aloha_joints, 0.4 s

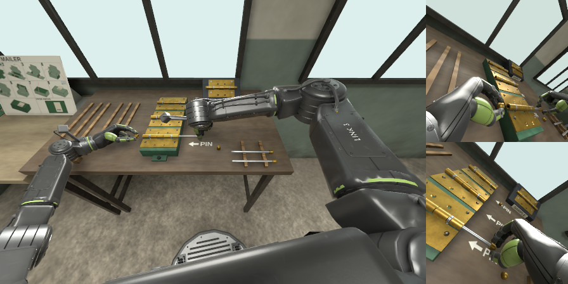R joints 92 21 -99 103 52 -85 97, 509 -32 877, 0 -1 -100, 98 -17 0, 13, tips 15 32 124, 24 61 125, 7 59 126, -10 40 66, -21 39 60. L joints 34 39 -18 63 119 -67 -3, 558 245 873, -17 -95 -26, -98 18 -1, 9, tips 15 -33 124, 24 -57 125, 6 -58 125, -10 -42 56, -22 -42 51. Torso joints 354. Base. Head -10 50. Camera 99 -12 1318, 63 -11 -77, -18 -98 0
[0.595, 0.688, -0.319, 1.095, 2.075, -1.177, -0.049, 0.09, 0.015, -0.033, 0.124, 0.024, -0.057, 0.125, 0.006, -0.058, 0.125, -0.010, -0.042, 0.056, -0.022, -0.042, 0.051, 1.603, 0.362, -1.732, 1.803, 0.915, -1.477, 1.694, 0.14, 0.015, 0.032, 0.124, 0.024, 0.061, 0.125, 0.007, 0.059, 0.126, -0.010, 0.040, 0.066, -0.021, 0.039, 0.060, 0.354, 0.000, 0.000, 0.000, -0.177, 0.871]

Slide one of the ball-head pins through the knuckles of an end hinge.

[0.595, 0.688, -0.319, 1.095, 2.075, -1.177, -0.049, 0.00, 0.016, -0.042, 0.121, 0.023, -0.053, 0.124, 0.006, -0.054, 0.124, -0.010, -0.043, 0.056, -0.021, -0.042, 0.051, 1.602, 0.362, -1.732, 1.803, 0.915, -1.477, 1.694, 0.07, 0.015, 0.036, 0.124, 0.024, 0.058, 0.125, 0.007, 0.052, 0.126, -0.010, 0.040, 0.066, -0.021, 0.039, 0.060, 0.354, 0.000, 0.000, 0.000, -0.177, 0.871]
